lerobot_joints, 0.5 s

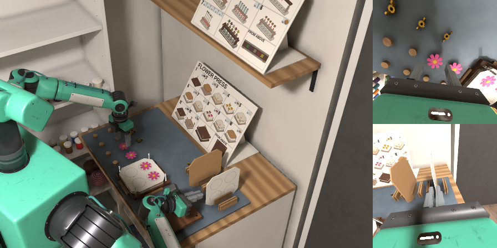R joints 24 29 -63 107 -41 -81 -95, 597 -158 108, 92 -28 -26, -29 -96 0, 6. L joints 78 40 -105 75 87 -66 33, 667 311 57, 0 0 -100, -6 -100 0, 55. Torso joints 770. Base. Camera -283 -822 1366, 59 49 -64, 64 -77 0
{"right_j1.pos": 23.9, "right_j2.pos": 28.6, "right_j3.pos": -63.4, "right_j4.pos": 107.5, "right_j5.pos": -40.7, "right_j6.pos": -81.2, "right_j7.pos": -94.8, "right_grip.pos": 5, "left_j1.pos": 78.0, "left_j2.pos": 40.4, "left_j3.pos": -104.7, "left_j4.pos": 74.8, "left_j5.pos": 86.7, "left_j6.pos": -65.8, "left_j7.pos": 32.6, "left_grip.pos": 50, "t1.pos": 769.7, "forward.pos": 0.0, "left.pos": 0.0, "turn_left.pos": 0.0}

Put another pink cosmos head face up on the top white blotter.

{"right_j1.pos": 23.9, "right_j2.pos": 28.6, "right_j3.pos": -63.4, "right_j4.pos": 107.5, "right_j5.pos": -40.7, "right_j6.pos": -81.2, "right_j7.pos": -94.8, "right_grip.pos": 7, "left_j1.pos": 78.0, "left_j2.pos": 40.3, "left_j3.pos": -104.7, "left_j4.pos": 74.9, "left_j5.pos": 86.5, "left_j6.pos": -65.8, "left_j7.pos": 32.8, "left_grip.pos": 50, "t1.pos": 769.7, "forward.pos": -0.2, "left.pos": 0.0, "turn_left.pos": 0.0}
